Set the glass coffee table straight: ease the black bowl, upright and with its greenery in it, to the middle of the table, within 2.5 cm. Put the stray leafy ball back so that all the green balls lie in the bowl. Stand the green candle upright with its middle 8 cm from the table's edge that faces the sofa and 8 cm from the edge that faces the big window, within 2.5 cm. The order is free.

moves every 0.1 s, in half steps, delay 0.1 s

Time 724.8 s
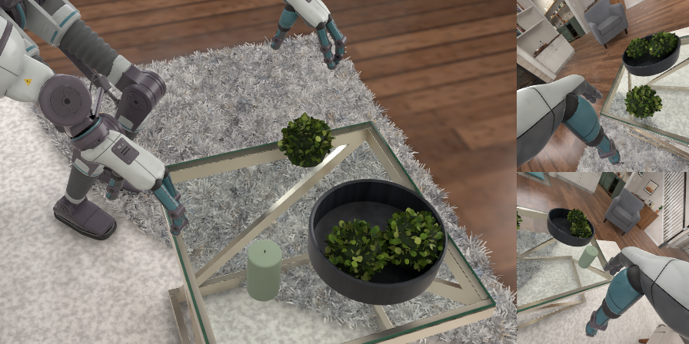C546 R453726443500600500590500456119t521486652i530630654m506630655e336604457 L531726561500600500410500544119t522514652i530370654m506370654e530700683

hold
R512502504t500503501i500497501m500496500
R529506511t500507501i500493501m500493500
R549512520t500510501i500490501m500490500
R567514525500502500500t500510500i500490500m500490500
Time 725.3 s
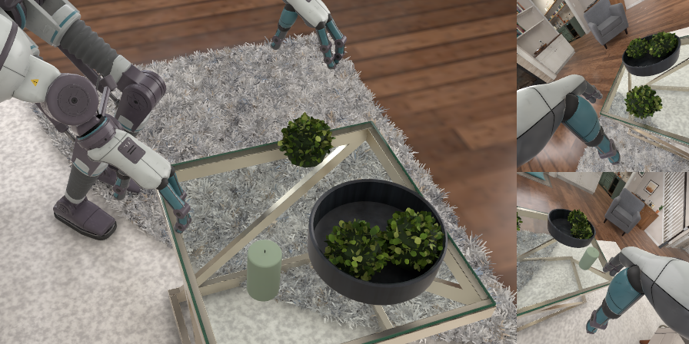C546 R458727445500600500590500456108t521494653i530621655m506623654e338609453 L530726561500600500410500543119t522514652i530370654m506370654e530700683

R570516528t500510500i500491500m500489500e531582456
R565514525t500510500i500490500m500489500e530574462
R557512521500502498500t500511500i500490500m500489500e543546473
R559510522t500505500i500497500m500495500e570496483
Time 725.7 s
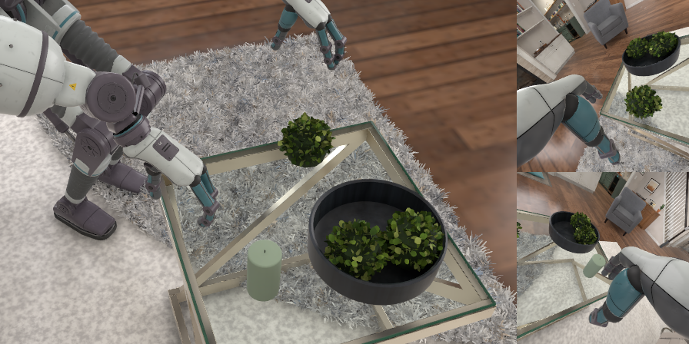C546 R470729449499600500589500455085t521505653i530610655m506611654e344620447 L530726561500600500410500543119t522514652i530370654m506370654e530700682

R567512527498502498500t500504500i500497500m500495500e599466492
R578514531498502500500i500499500m500499500e611472492
R586520534500504500500t500510500i500494500m500497500e615488492
R595520536t500502500i500499500m500499500e624490498
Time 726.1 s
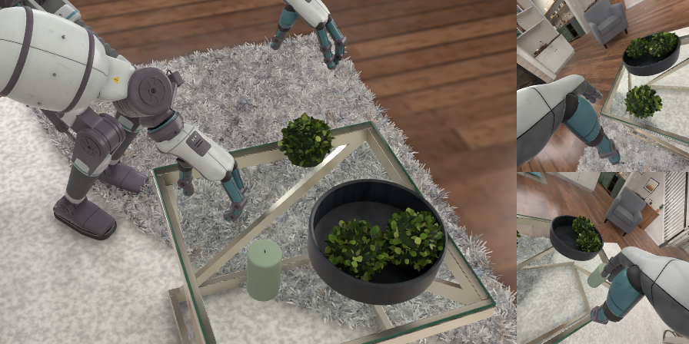C546 R484732455499600499588501453075t522510653i530606655m506605655e362617445 L531726562500600500410500543119t522514652i530370654m506370654e530700682

R599522538500504498500t500503500i500499500m500498500e629492505
R602520543t500497500m499500500e628496511
R602520543500504498500m500501500e625502516
R603520539m500501500e620504522
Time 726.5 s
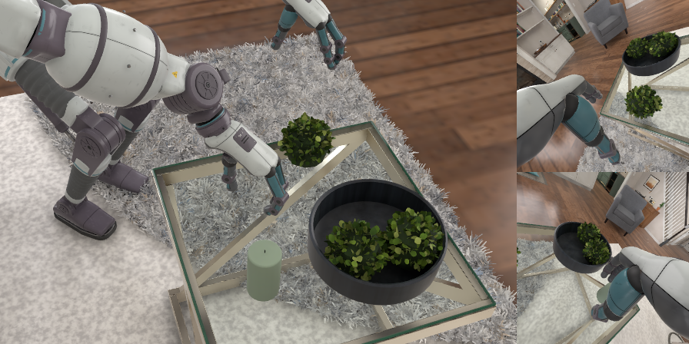C546 R507737464499600500587501451071t521513653i530604655m505604655e395615447 L531726561500600500410500543119t522514652i530370654m506370654e530700682

R599520536500504498500e610514522
R597520536e589544510
R590518535e561568496
R578516529498502498500e546576491
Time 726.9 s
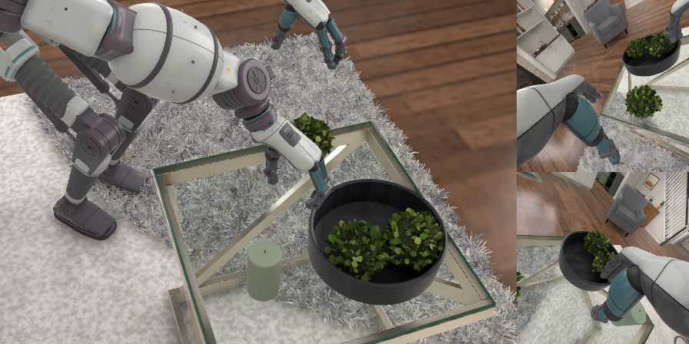C546 R526741472499600500586501449072t521512653i530604655m506605655e415622449 L531726562500600500410500543119t522514652i530370654m506370654e530700682

R565512523e535566494
R554510519e536548502
R535506512
R517502505500500498500
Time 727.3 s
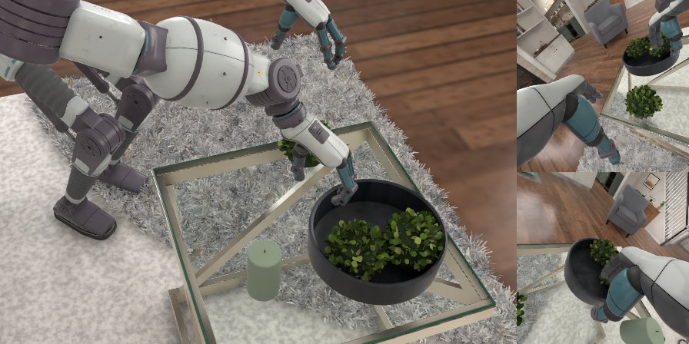C546 R538743476499600500586501449072t521512653i530604655m506605655e423631450 L531726561500600500410500543119t522514652i530370654m506370654e530700683

hold
hold
L500500500
R500506500t500502500i500499500m500498500
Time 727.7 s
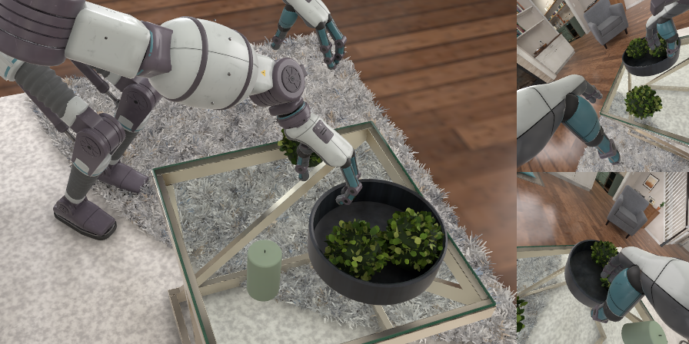C546 R538743476500600500586500449072t521512653i530604655m506605655e423631450 L531726561500600500410500543119t522514652i530370654m506370654e530700683

R498526500t500506500i500495500m500494500
R498548502t500509500i500492500m500491500
R498564500t500511500i500490500m500490500e504560490
R498566500t500510500i500490500m500489500e502572488
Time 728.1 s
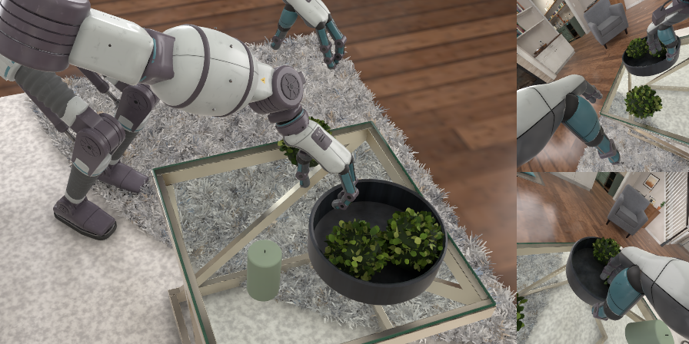C546 R538751476499600500586500449055t522521653i530596655m506596655e425637449 L530726561500600500410500543119t522514652i530370654m506370654e530700683

R498562498t500509500i500489500m500489500
R500548502t500509500i500489500m500489500
R500536502t500510500i500489500m500490500
R500528500t500510500i500489500m500490500
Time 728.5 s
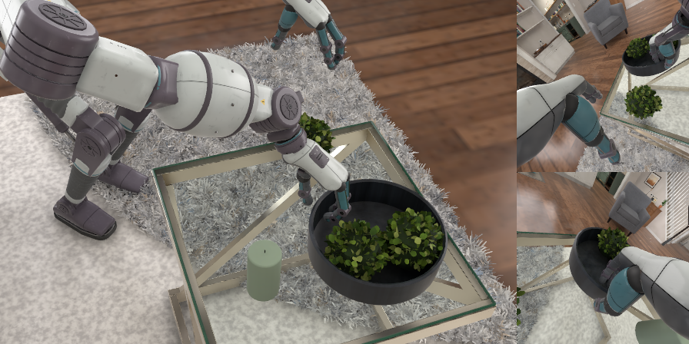C546 R538761476499600500586500449033t522531653i530584655m506583655e425645448 L531726561500600500410500543119t522514652i530370654m506370654e530700682

R500516500t500510500i500489500m500489500
R500506500t500510500m500494500
Rt500504500i500495500m500495500
Rt500500499i500497499m500499499
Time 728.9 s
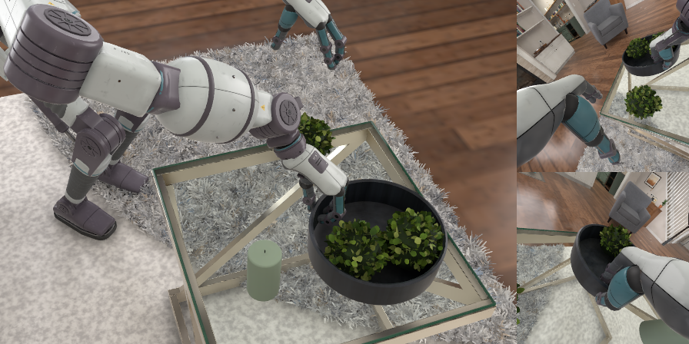C546 R538764476500600500586500449010t522542654i530572655m506573655e426647449 L531726561500600500410500543119t522514652i530370654m506370654e530700682

Rt500504498i500495498m500497498
Rt501509497i500493497m500496498
Rt501513496i500491497m500495498
Rt501515496i500490497m501494498
Rt501515495i500490496
hold
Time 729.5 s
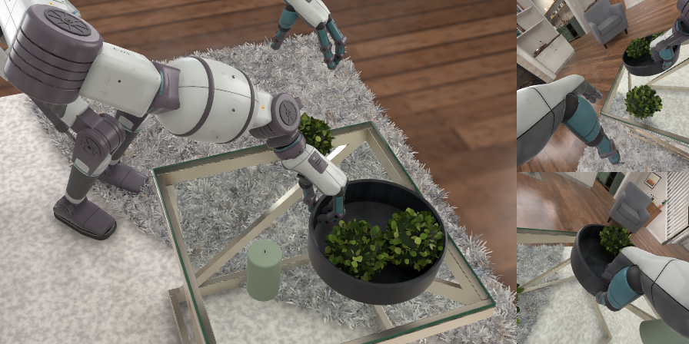C546 R538764476500600500586500449007t522544653i530570655m506572654e426647449 L531726561500600500410500543119t522514652i530370654m506370654e530700682

Rt501513496i499491497m500495498
R498498502t501512496
R491498503
R485498506
R481498507500498500500t501511497
R476498508
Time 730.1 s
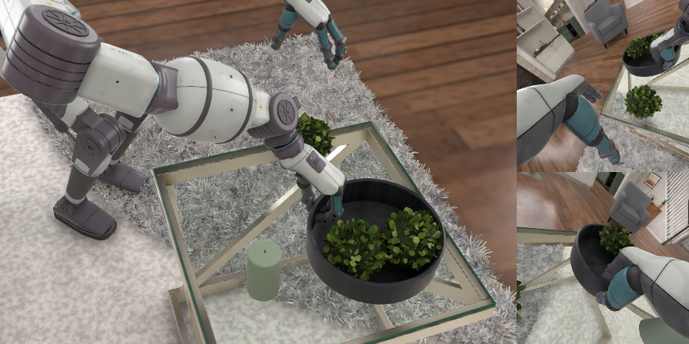C546 R536764477500600500586500449007t522543653i530570655m506572655e425647448 L531726561500600500410500543119t522514652i530370654m506370654e530700683

R472498510500496500500i500492497
R468498511t501511497
R464498512500496500500t501510497
R461498516i500493497m500496498
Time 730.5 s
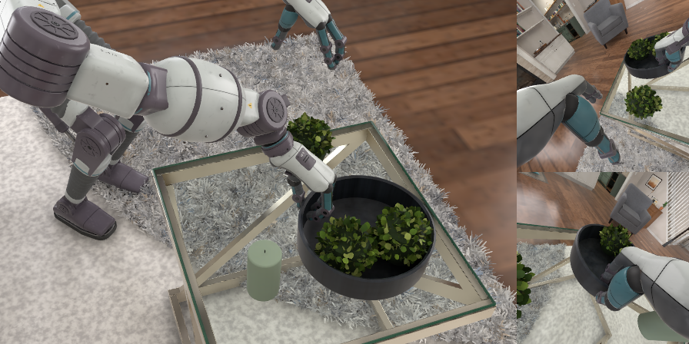C546 R531764478500600500587500450008t522543653i530570655m506572655e421647446 L531726561500600500410500543119t522514652i530370654m506370654e530700683

R457498517502498500500
R452498519502498500500
R448498520500496500500m500495498
R446498522t501511497i500492498
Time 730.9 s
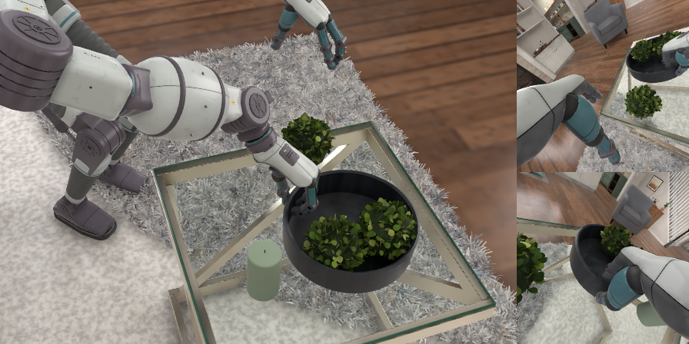C546 R523764482500600500588500452008t522543653i530570654m506572655e415647444 L531726561500600500410500543119t522514652i530370654m506370654e530700683

R448498522500498502500t501512496
R454498519502498502500i499491497
R459498518t501511497i499492497
R463498514
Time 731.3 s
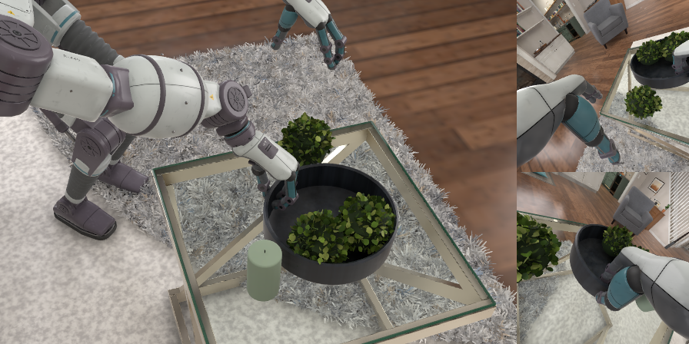C546 R511764486500600500589500454008t522543653i530570655m506572655e407648441 L531726561500600500410500543119t522514652i530370654m506370654e530700683

R469498515500498500500
R476498512t501510497i500493498
R482498509i500494498
R487498506t500509497
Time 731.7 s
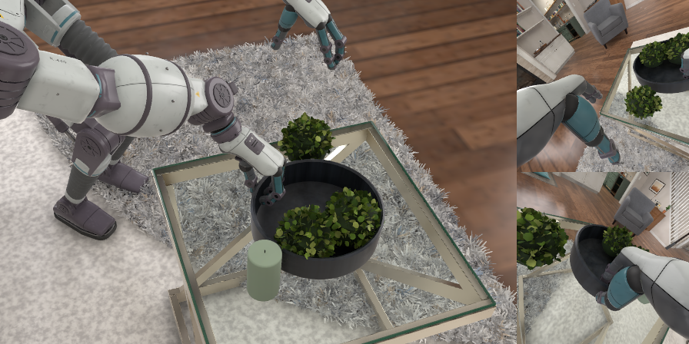C546 R506764489501600500589499455008t522543653i530570655m506572655e403648440 L531726561500600500410500543119t522514652i530370654m506370654e530700683

hold
Rt500508498
hold
hold
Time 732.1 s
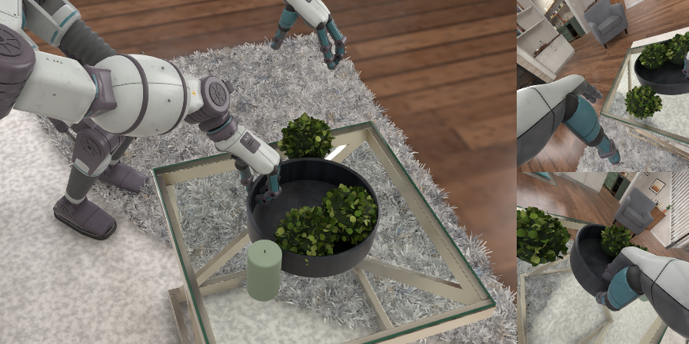C546 R505764489500600500589500455008t522543653i530570655m506572655e403648440 L531726561500600500410500543119t522514652i530370654m506370654e530700683

Rt500506498i500496498m500497498 L507500517500506500500
R500496500t500502500i500499500m500499500 L517500535500512500500
Rt500499500i500501500m500501500 L526500553500520500500
R500494500 L527498557500526500500
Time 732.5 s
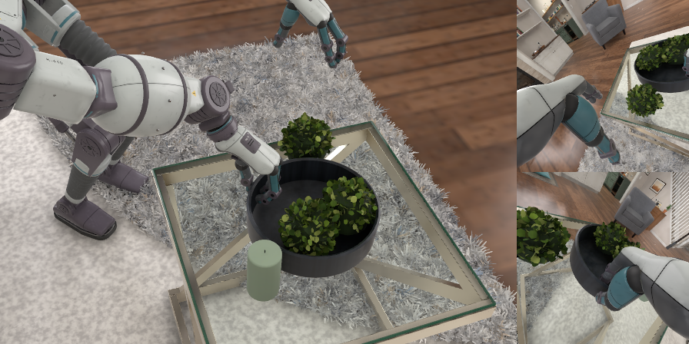C546 R505764489500600500589500455010t522542653i530571655m505572655e403648440 L533726566500600500412500548119t522514652i530370654m506370654e528698692

Ri500501500m500501500 L527498557498528500500e468466596
R500496500t500499500i500501500m500501500 L526498553498528500500e467464590
R500496500t500497500i500503500m500504500e496502499 L526500551498524500500e467468578
R500490500t500493500i500509500m500507500e494500499 L523500544500518502500e474472563
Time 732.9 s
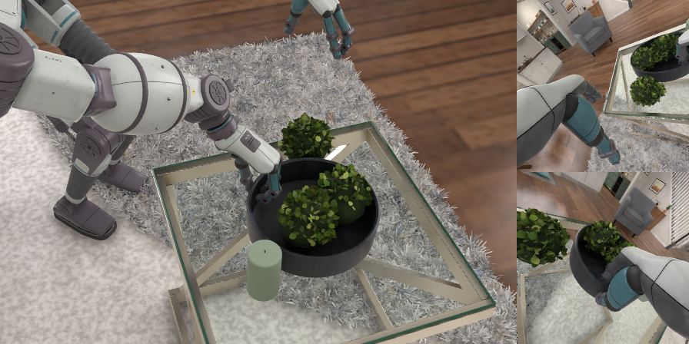C546 R505763489500600500589500455012t522541653i530572655m505573655e403648440 L537726575501600500422500563119t522514652i530370654m506370654e523693705

R500478500t500491500i500511500m500510500 L514502529e484484538
R502460502t500489500i500512500m500511500
R510446512500496500500t500489500i500511500m500511500 L500500500500500500500
R522442528500490502500t500489500i500511500m500510500
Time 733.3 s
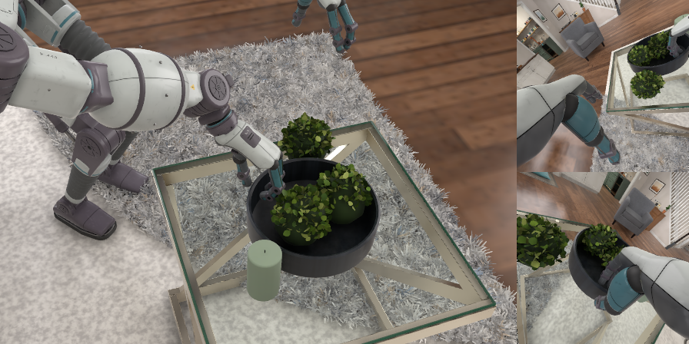C546 R505759489500600500589500455032t521531653i530583655m505584655e401646440 L540726582500600500427500569119t522514652i530370654m506370654e520689714

R542450553500480502500t500489500i500511500m500510500 L500500500
R555464576500470500500t500489500i500511500m500511500
R563476585500464500500t500489500i500511500m500511500
R563480585500462500500t500489500i500511500m500511500
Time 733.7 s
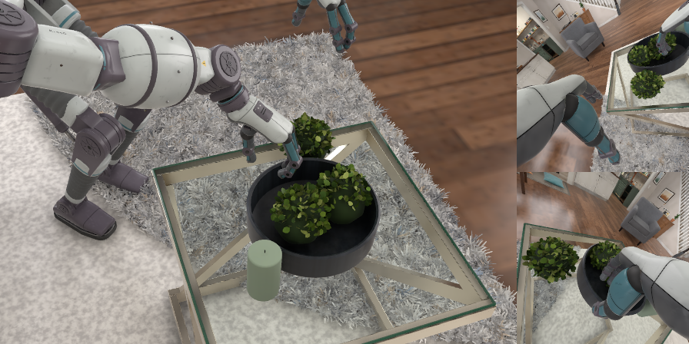C546 R512749499500600500594500466060t521518653i530598655m505598655e408639443 L540726582500600500427500569119t522514652i530370654m506370654e520689714

R561482583502462500500t500489500i500511500m500511500
R560482581502464500500t500489500i500510500m500511500e563496526
R555484574502470498500t500489500i500510500m500511500e550516518
R548486567500476498500t500489500i500510500m500510500e540530513
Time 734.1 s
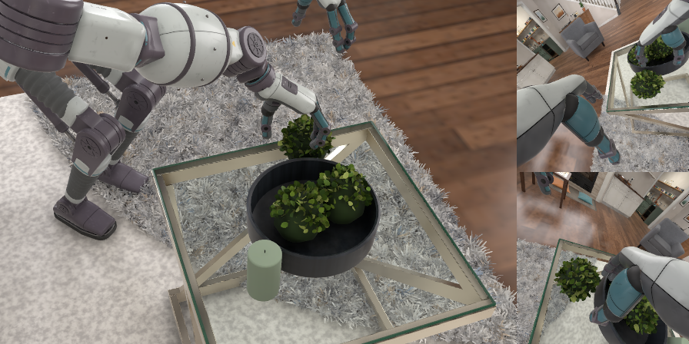C546 R526745518499600499600501495092t521502654i530614655m505614655e426635450 L540726582500600500427500569119t522514652i530370654m506370654e520689714

R540486553500482498500t500489499m501510499e531530509
R531488544502488500500t501490498i500510499m501510500e523532506
R518492525502494498500i500508499m500508500e513524504
R507500509t500497499e502516498
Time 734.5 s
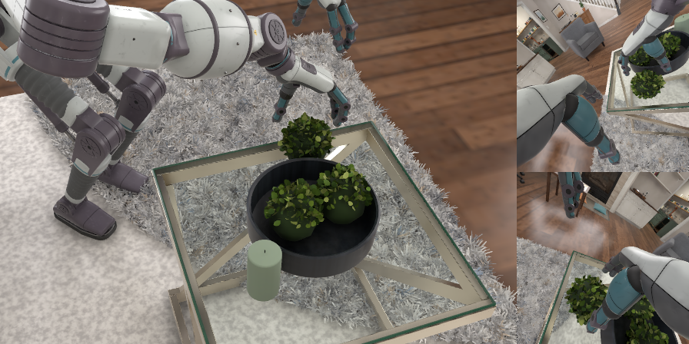C546 R533742528499600500600501506119t521488652i530627654m506627655e432640452 L540726582500600500427500569119t522514652i530370654m506370654e520689714

hold
hold
R500498500500500500500
hold
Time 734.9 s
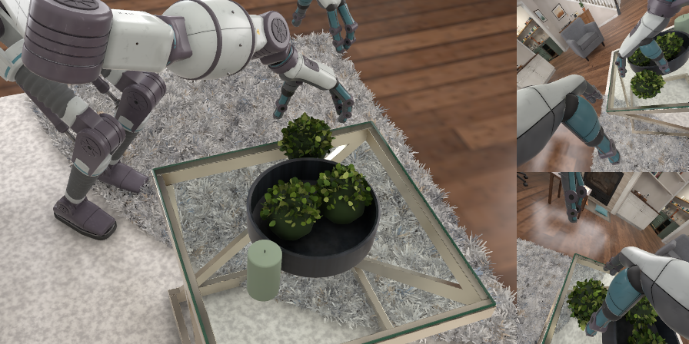C546 R534742529500600500600500507119t521486652i530629654m506630655e432641452 L540726582500600500427500569119t522514652i530370654m506370654e520689714

R500500500
hold
hold
hold
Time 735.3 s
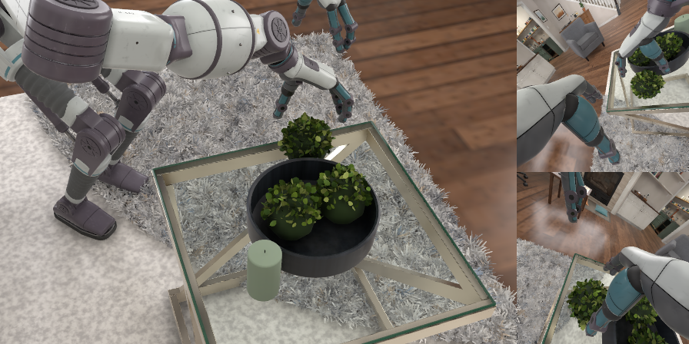C546 R533742529500600500600500507119t521486652i530629654m506630655e432641452 L540726582500600500427500569119t522514652i530370654m506370654e520689714

hold
hold
hold
hold
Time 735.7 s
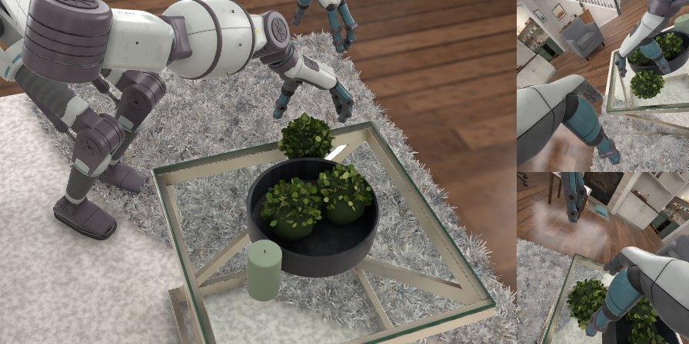C546 R533742529500600500600500507119t521486652i530629654m506630655e432641452 L540726582500600500427500569119t522514652i530370654m506370654e520689714

hold
hold
hold
hold
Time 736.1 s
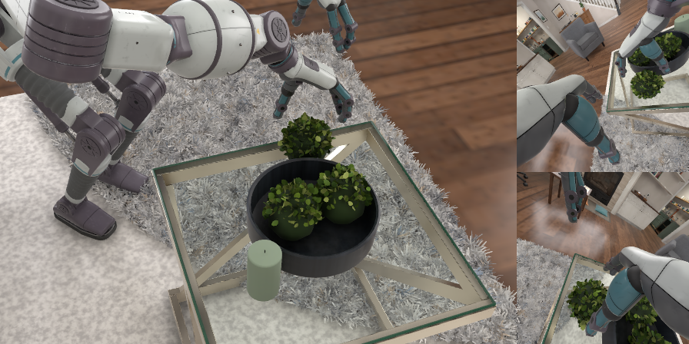C546 R533742529500600500600500507119t521486652i530629654m506630655e432641452 L540726582500600500427500569119t522514652i530370654m506370654e520689714

hold
hold
hold
hold
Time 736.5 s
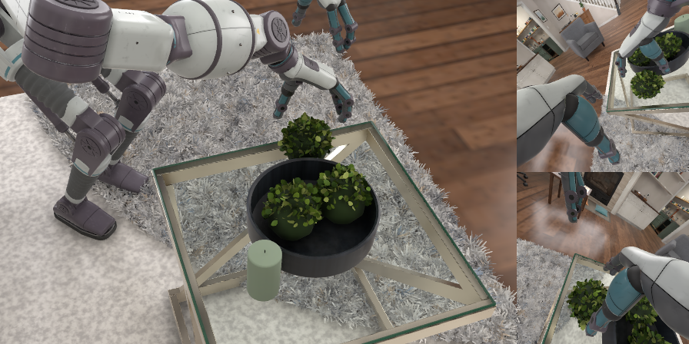C546 R533742529500600500600500507119t521486652i530629654m506630655e432641452 L540726582500600500427500569119t522514652i530370654m506370654e520689714

R500522502
R498544502
R497566504
R498568502
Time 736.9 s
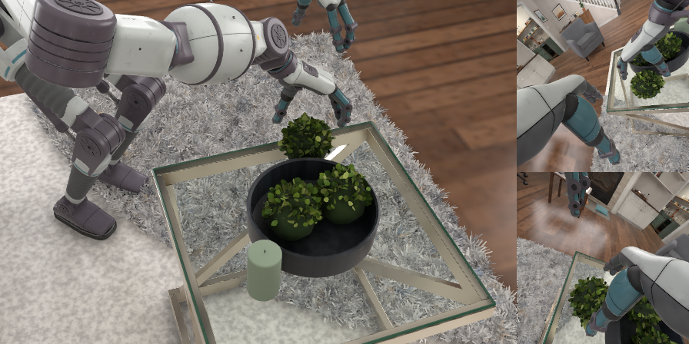C546 R533749529500600500600500507119t521486652i530629654m506630655e433645452 L540726582500600500427500569119t522514652i530370654m506370654e520689714

R498566502
R500556500
R500546502e504542501
R500536500e502532500
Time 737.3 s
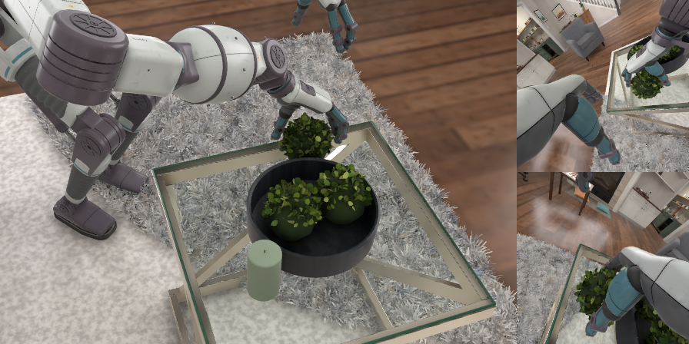C546 R533761530500600500600500507119t521486652i530629654m506630655e436654453 L540726582500600500427500569119t522514652i530370654m506370654e520689714

R500522498e498518498
hold
hold
hold
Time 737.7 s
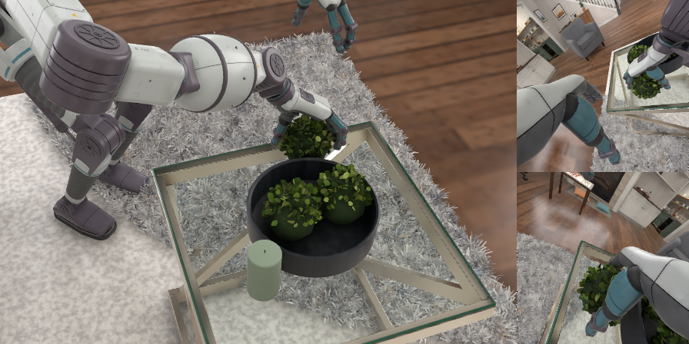C546 R533764529500600500600500507119t521486652i530629654m506630655e436656453 L540726582500600500427500569119t522514652i530370654m506370654e520689714

hold
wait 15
R500506502t500508502i500495501m500498500
R500512502t500511502i500492501m500495500
R500514500t500513501i500490501m500491500
